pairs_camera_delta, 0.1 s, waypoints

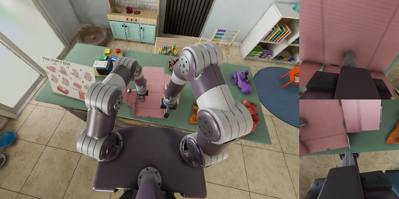R 112 70 775, 0 46 89, 100 8 -4, 0. L -56 -6 942, 0 47 88, -9 88 -47, 0. Base. Head 3 62. Camera 843, 0 -47 -88

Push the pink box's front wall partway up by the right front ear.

R: position x=-2 y=+73 z=+62 rotation rx=-0.3 ry=-0.1 rz=-0.3 | L: position x=+1 y=+7 z=+11 rotation rx=-0.3 ry=-0.3 rz=-0.1 | base forward=-1 left=-1 turn_left=+0.0 | head pan=-0.2 tilt=+0.0
